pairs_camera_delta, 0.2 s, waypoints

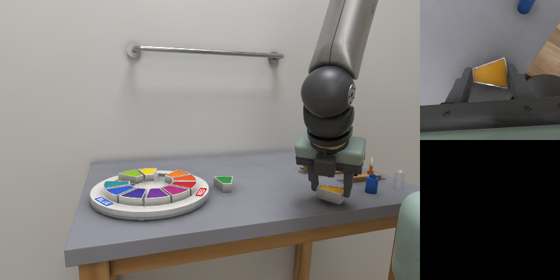R 242 94 580, 27 75 60, 84 11 -53, 50. Camera 1009, 2 -98 -19

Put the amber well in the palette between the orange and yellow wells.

position x=-4 y=-20 z=-3 rotation rx=+0.0 ry=-1.7 rz=-0.3 grip=-10
